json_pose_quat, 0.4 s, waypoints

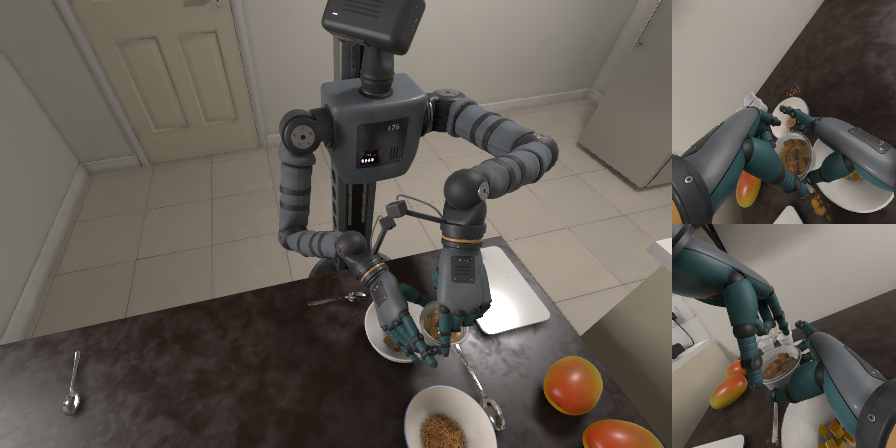R 530 -28 889, 49 77 -41, 87 -44 23, 90, tips 14 11 127, 26 143 97, 3 89 127, -14 82 125, -29 104 102. L 535 -35 934, 1 5 -100, -94 34 1, 71, tips 15 12 123, 15 -105 124, 6 -44 74, -9 -40 66, -21 -39 59. Camera 764 -272 1464, -67 16 -73, 25 97 -1
{"right": {"position": [0.530, -0.028, 0.889], "rotation": [0.198, -0.679, -0.493, -0.506], "gripper": 0.090, "thumb": [0.014, 0.011, 0.127], "index": [0.026, 0.143, 0.097], "middle": [0.003, 0.089, 0.127], "ring": [-0.014, 0.082, 0.125], "little": [-0.029, 0.104, 0.102]}, "left": {"position": [0.535, -0.035, 0.934], "rotation": [0.017, -0.573, 0.819, 0.017], "gripper": 0.071, "thumb": [0.015, 0.012, 0.123], "index": [0.015, -0.105, 0.124], "middle": [0.006, -0.044, 0.074], "ring": [-0.009, -0.040, 0.066], "little": [-0.021, -0.039, 0.059]}}

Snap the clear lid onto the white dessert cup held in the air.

{"right": {"gripper": 0.075, "thumb": [0.013, 0.024, 0.127], "middle": [0.003, 0.083, 0.126], "ring": [-0.013, 0.076, 0.125], "little": [-0.028, 0.105, 0.102]}, "left": {"position": [0.535, -0.035, 0.947], "index": [0.015, -0.106, 0.124]}}
